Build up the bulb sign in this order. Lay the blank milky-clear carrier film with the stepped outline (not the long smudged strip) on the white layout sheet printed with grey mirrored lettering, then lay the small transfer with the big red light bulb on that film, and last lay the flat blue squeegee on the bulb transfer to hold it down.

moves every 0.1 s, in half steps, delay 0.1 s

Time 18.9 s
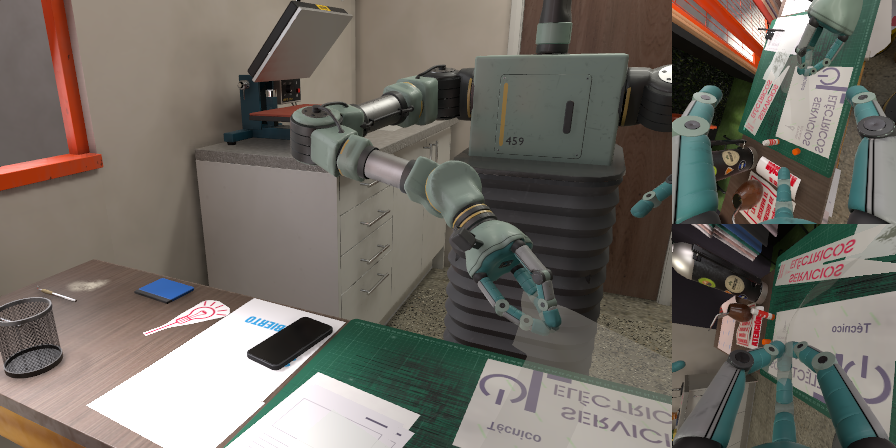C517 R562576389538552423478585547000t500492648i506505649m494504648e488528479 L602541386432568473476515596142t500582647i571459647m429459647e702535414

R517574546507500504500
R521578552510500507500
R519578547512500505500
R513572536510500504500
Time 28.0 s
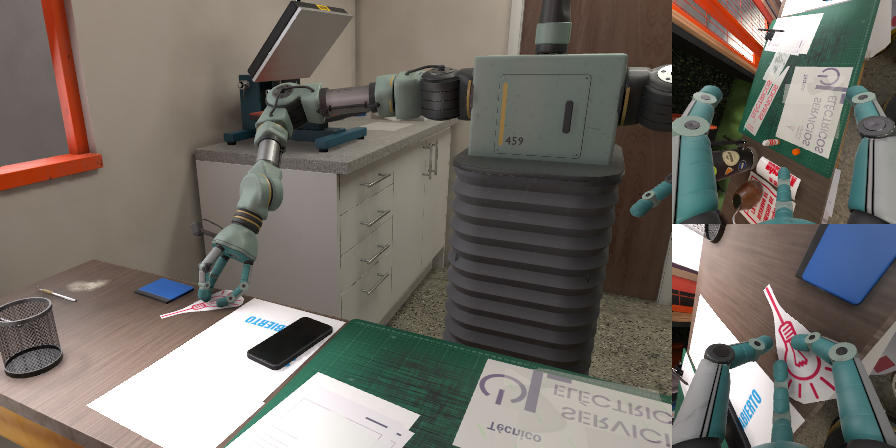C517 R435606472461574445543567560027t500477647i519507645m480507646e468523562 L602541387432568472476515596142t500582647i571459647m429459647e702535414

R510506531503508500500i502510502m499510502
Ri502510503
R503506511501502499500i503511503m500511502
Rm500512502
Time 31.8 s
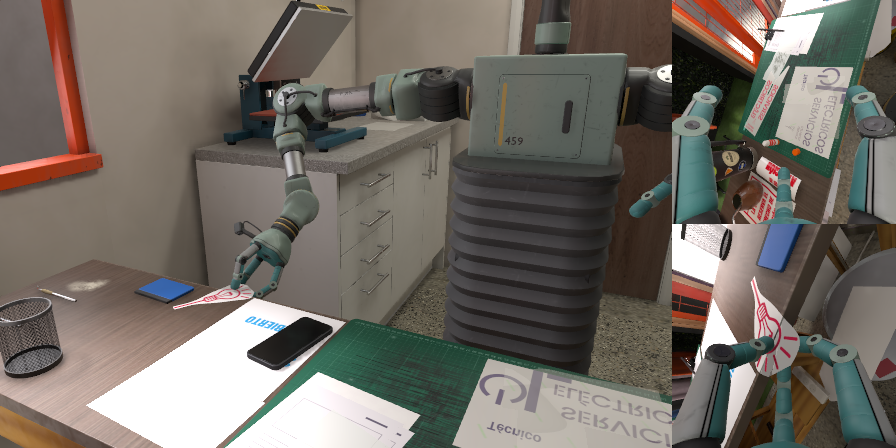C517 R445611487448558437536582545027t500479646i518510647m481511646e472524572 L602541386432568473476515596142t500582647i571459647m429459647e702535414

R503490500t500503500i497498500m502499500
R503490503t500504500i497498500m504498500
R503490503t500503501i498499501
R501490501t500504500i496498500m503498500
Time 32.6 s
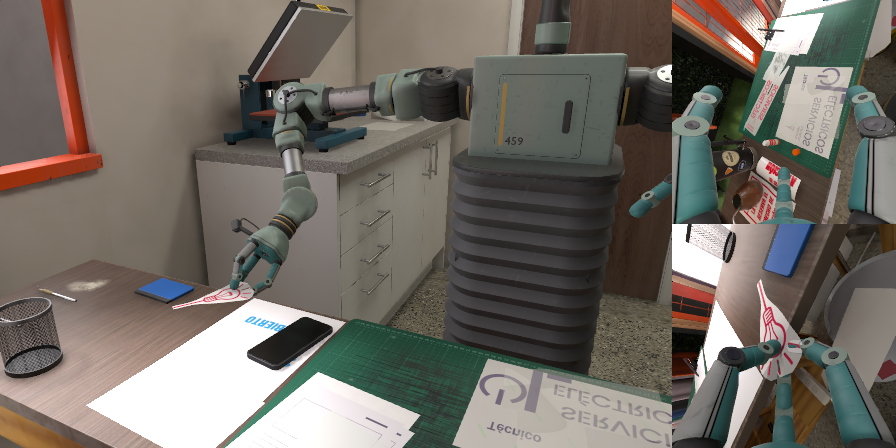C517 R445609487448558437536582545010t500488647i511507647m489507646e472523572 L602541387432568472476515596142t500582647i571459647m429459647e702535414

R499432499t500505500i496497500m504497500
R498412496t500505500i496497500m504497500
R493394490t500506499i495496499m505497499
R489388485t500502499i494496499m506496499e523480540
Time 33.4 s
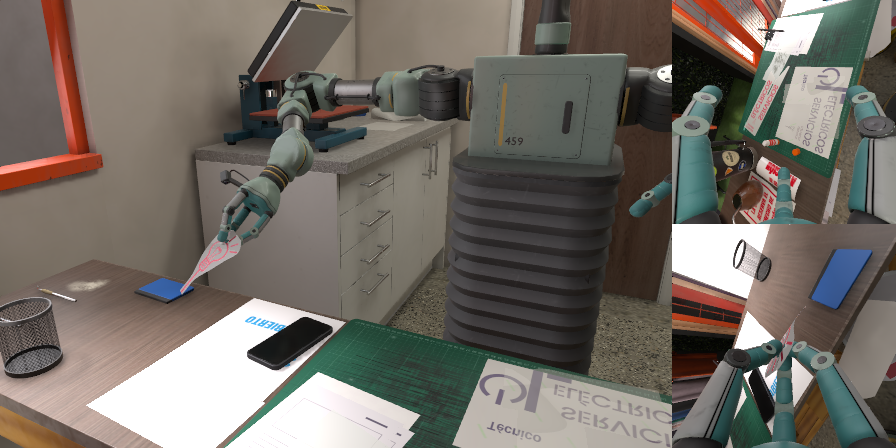C517 R442578483448557437536582545001t500489648i506504649m494504648e477517584 L602541387432568472476515596142t500582647i571459647m429459647e702536414

R494458492t500516493i484490489m515491490
Rt500517491i482488486m518489487
hold
Ri482487487
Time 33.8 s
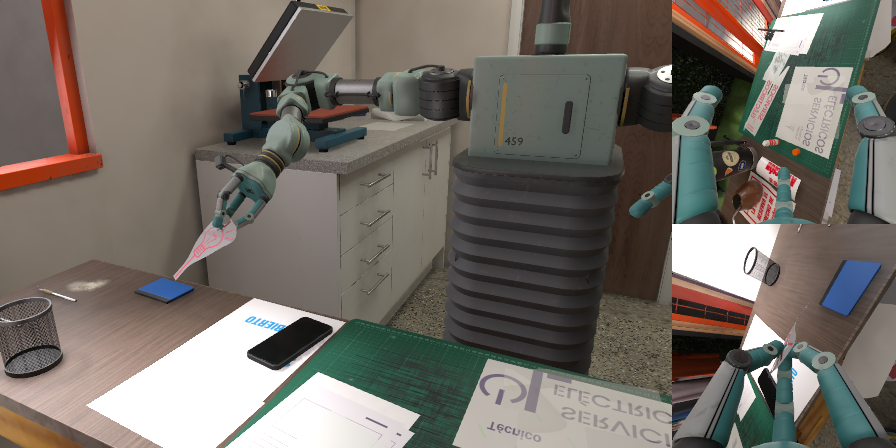C517 R440572481448558437536582545000t500491648i505505648m495504648e478516585 L602541387432568473476515596142t500582647i571459647m429459647e702536414

hold
hold
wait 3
R512496484500498500500 L542498481
R525494464500496500500 L578498463
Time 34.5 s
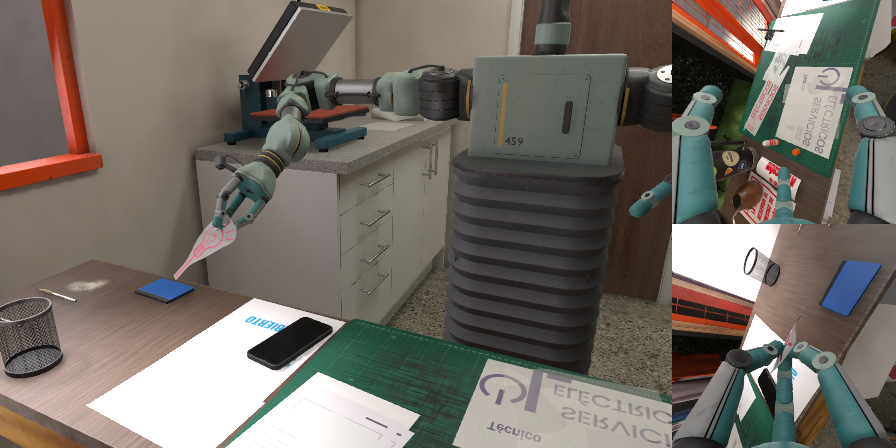C517 R440572481448558437536582545000t500491648i505505648m495504648e478516585 L602541387432568473476515596142t500582647i571459647m429459647e702536414

R543490436500492500500 L604498449
R558488420500490500500 L596498455
R568488405500488500500 L562498471
R576490399500488500500 L529498486
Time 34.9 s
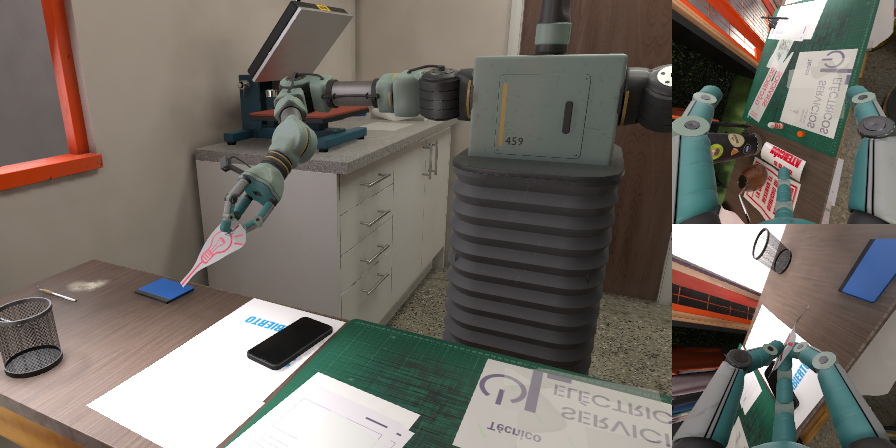C517 R448571470451558434534582547000t500491648i505505648m495504648e474517578 L618541378432568473476515596142t500582647i571459647m429459647e713532422

R584492397500488500500
R586492400500488500500e469516389
R591492404497486500500e477512383
R592490406497486500500
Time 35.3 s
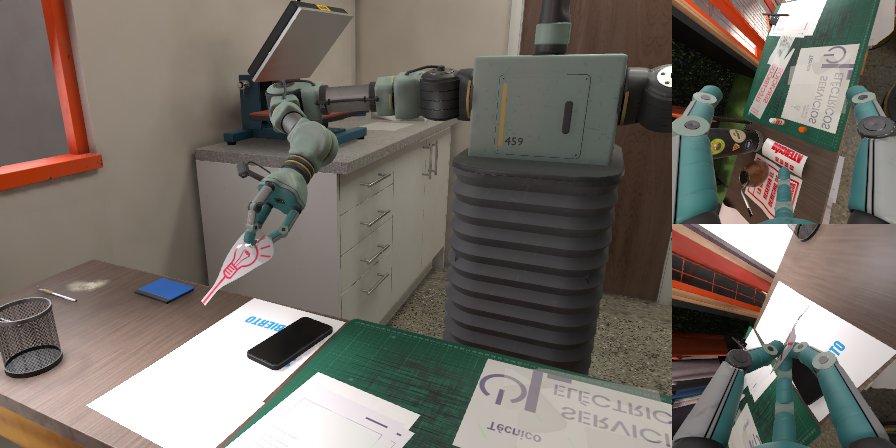C517 R462570452457558431531582549000t500491648i505505648m495504648e468521561 L619541377432568473476515596142t500582647i571459647m429459647e716531423

R597494410500488500500
R597494410500488500500
R598494411500488500500m517489488
R598494414500488500500
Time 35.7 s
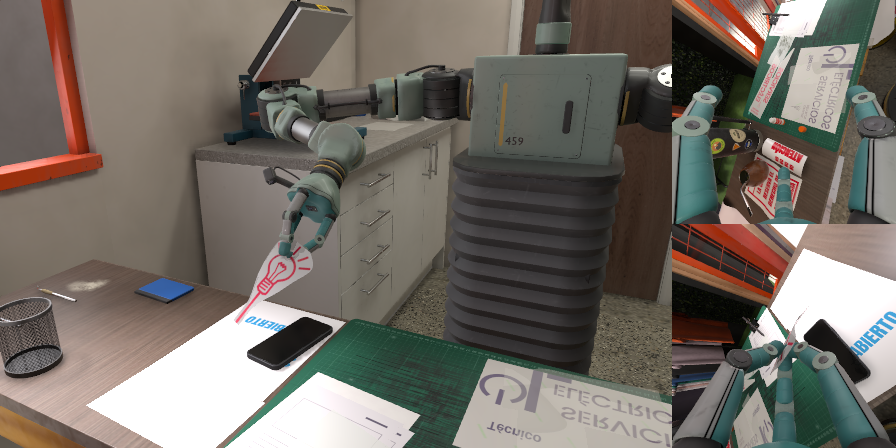C517 R479569435462557427527582551000t500491648i505505648m495504648e465523540 L620541377432568472476515596142t500582647i571459647m429459647e716531424

R601496417500488500500
R603496418500488500500e525508376
R604496419500486500500e533508378
R606496421500486500500e540502379
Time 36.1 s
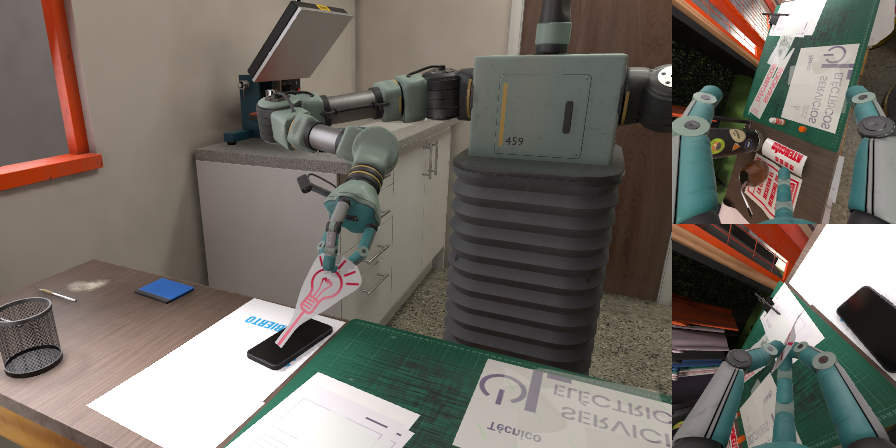C517 R497569419468558425523582553000t500491648i506505648m495504648e468525517 L620541377432568472476515596142t500582647i571459647m429459647e716531424

R607498425500488500500
R609498426499488499500
R609498429499488499500
R610498430500488500500
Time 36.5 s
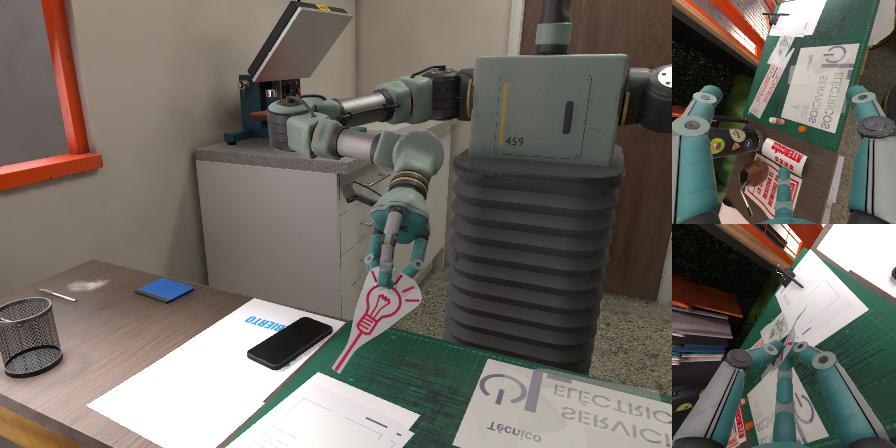C517 R516569405474558423519582555000t500491648i506505648m495504648e476526496 L620541377432568472476515596142t500582647i571459647m429459647e716531424

R610500433499488501500
R613502436500488500500
R614504439499486499500
R616504441500486500500
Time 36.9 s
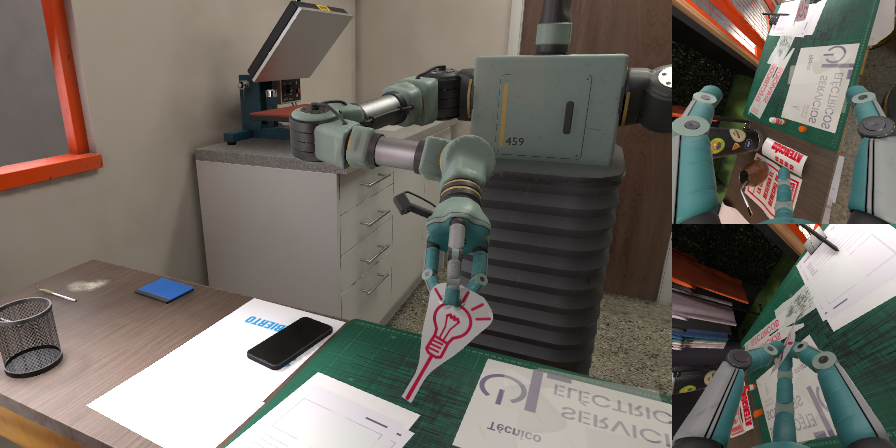C517 R536569392479558421515582556000t500491648i506505648m495504648e488528479 L620541377432568473476515596142t500582647i571459647m429459647e716531424

R611506447500488500500
R604510455500488500500
R584518468499490499500
R564526480499490499500
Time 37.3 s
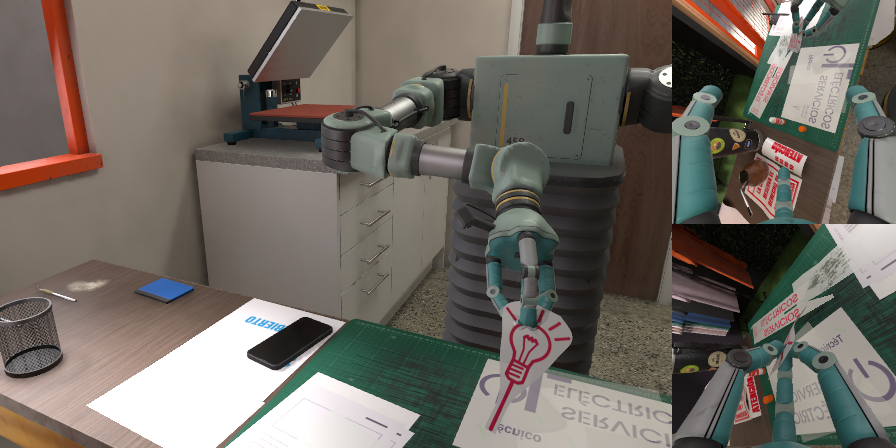C517 R556571382485558420510581557000t500491648i506505649m495504648e502529466 L620541377432568473476515596142t500582647i571459647m429459647e716531424

R541538503500494500500 L499496504
R528548520503496500500
R527562544507498498500
R532570560511500497500
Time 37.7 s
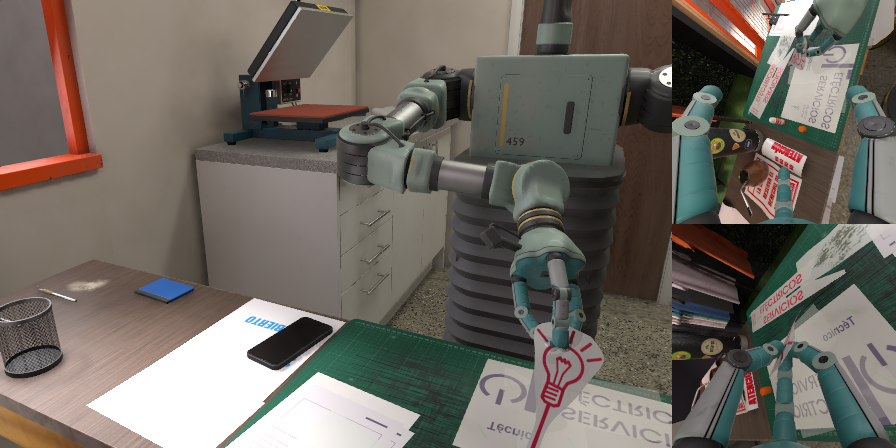C517 R564579382488559420508581558000t500491648i506505649m495504648e509534462 L620541377432568473476515596142t500582647i571459647m429459647e716531424

R537576566515500498500
R534578561515500498500
R528574550515500498500
R520566537513500498500
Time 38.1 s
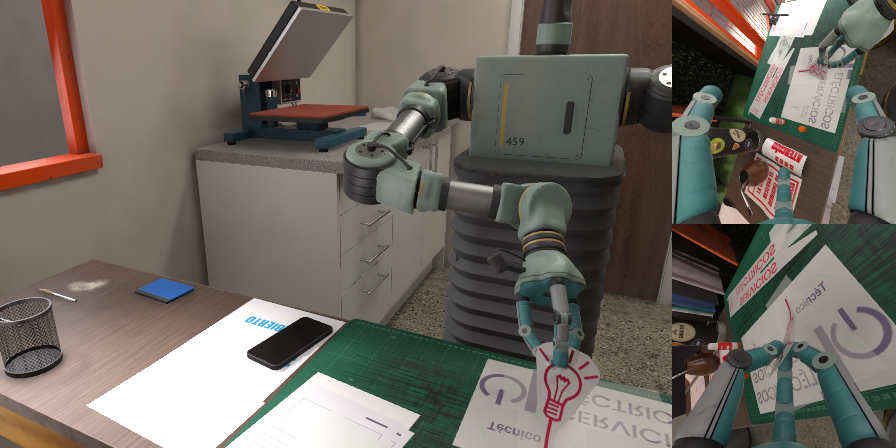C517 R570593393489566425510576565000t500491648i506505649m495504648e511543463 L620541377432568473476515596142t500582647i571459647m429459647e716531424

R511550524511500500500
R508536515508500500500
R505520510
hold
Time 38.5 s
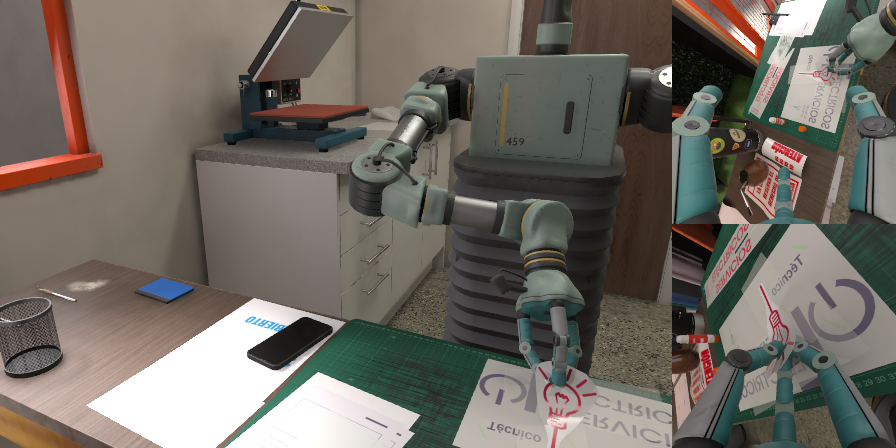C517 R572602397490570430510571570000t500491648i506505648m495504648e514548464 L620541377432568473476515596142t500582647i571459647m429459647e716531424

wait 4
R497496503 L499496504
L497496506
hold
R499496504 L499496504
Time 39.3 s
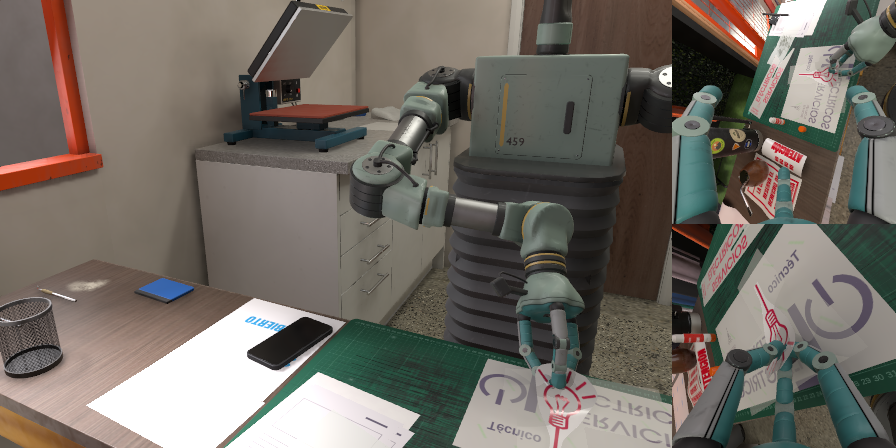C517 R572603397490571430510571570000t500491648i506505648m495504648e514549464 L620541377432568473476515596142t500582647i571459647m429459647e716531424

hold
hold
hold
R499496501513500498500t500514492i483489488m515490489
R499496501528500496500t500509495i490493493m508494494
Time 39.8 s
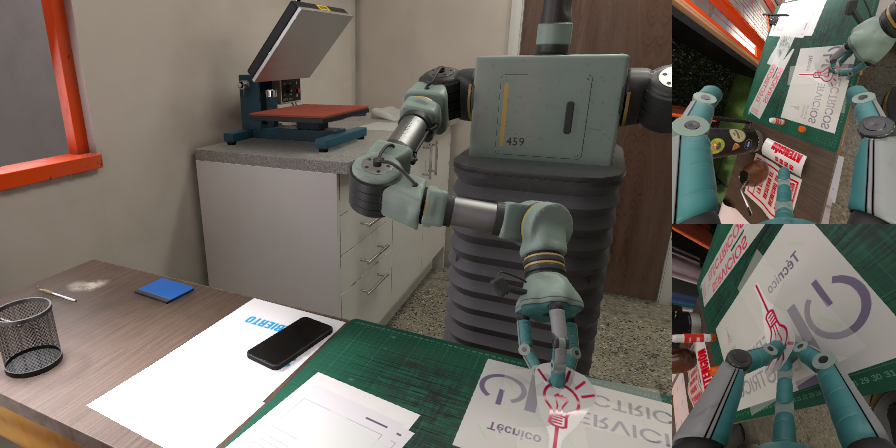C517 R572603398490571430510571570000t500491648i506505648m495504648e514549464 L620541378432568473476515596142t500582647i571459647m429459647e716531424

R500494500541500494500t500498498i503500497m496501498
R502494504545500492500t500500498i502500498m497501499
R500494506545500492500t500492499i510504499m489505500
R499494507545500492500t500496500i506502500m493503501
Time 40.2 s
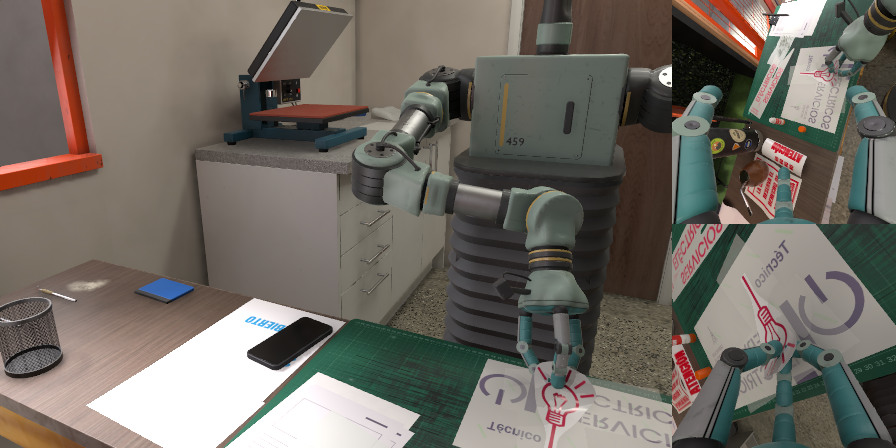C517 R572603398492586449512552585004t500489647i508506646m492505646e515542461 L620541377432568473476515596142t500582647i571459647m429459647e716531424

R500494506541500494500t500491500i509504500m490505500
R500496506538500494500t500496500i504502500m496502500
R502496507531500496500t500493500i506504500m495503500
R500496508525500496500t500496500
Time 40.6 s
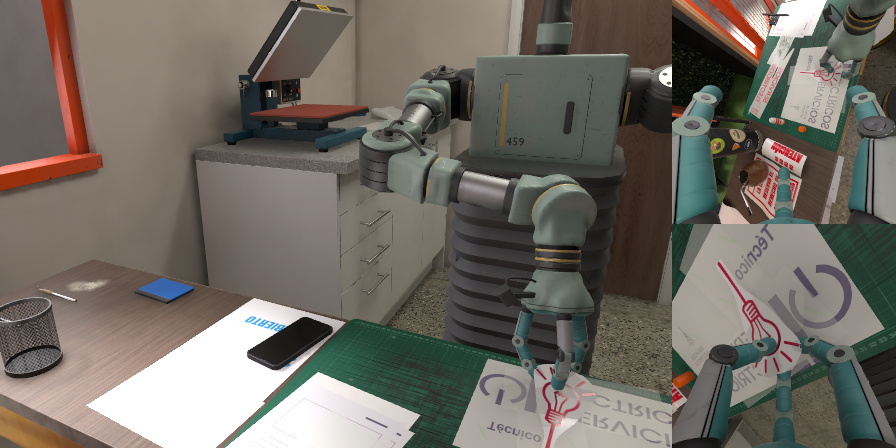C517 R573603399496596472514529595022t500481646i516509646m483509646e518536458 L620541377432568473476515596142t500582647i571459647m429459647e716531424

R499496510518500498500t500494500i505503500m495503500
R499496510515500498500 L499496504
R502498510513500498500t500495500i505503500m495503500
R500498508510500498500
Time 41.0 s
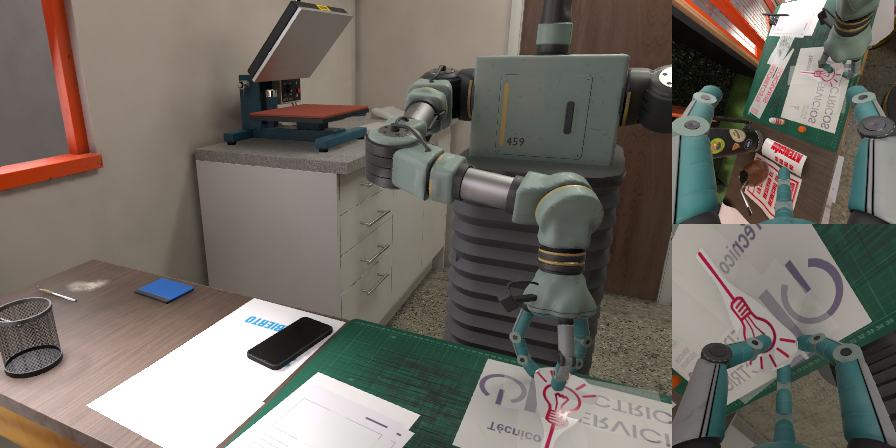C517 R573603401498599483514517598034t500474647i522512646m478512647e521534456 L620541378432568473476515596142t500582647i571459647m429459647e716531424

R499498507507500498500
hold
hold
hold
